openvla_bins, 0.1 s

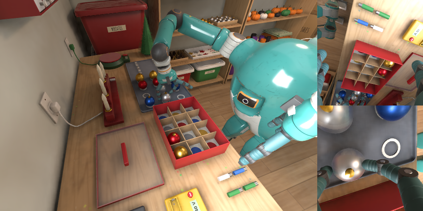R 66 -61 756, 26 64 72, 95 -31 -7, 100, tips 0 -68 145, 12 -3 139, -12 102 129. L 248 87 350, -13 56 82, -80 43 -42, 126, tips 0 75 145, 12 -74 147, -12 -74 147. Base. Camera 534, -4 -72 -69

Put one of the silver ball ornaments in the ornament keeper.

128 128 128 128 128 128 195 128 132 128 128 125 125 128 128 128 128 128 128 128 128 128 255 128 128 128 128 128 128 128 128 128 128 128 128
